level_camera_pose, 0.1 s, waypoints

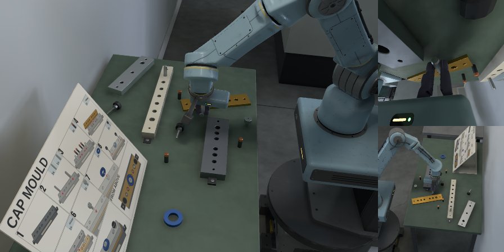R 69 694 865, 6 95 31, -98 0 19, 13. Camera 724, 3 66 75, 100 -5 0
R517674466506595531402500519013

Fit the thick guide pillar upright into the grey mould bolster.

R519665464501600507401500515000
